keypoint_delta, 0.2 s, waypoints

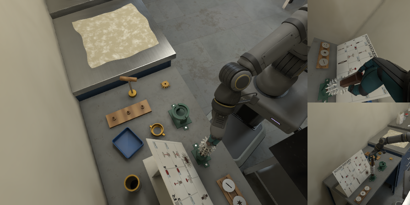R 164 624 201, 0 100 2, -37 2 -93, 22, tips 13 15 105, 13 63 106, 5 36 62. Camera 888, -5 88 47, 100 5 0

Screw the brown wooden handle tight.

R500500500473500503525499491t500500500i500500500m500501500
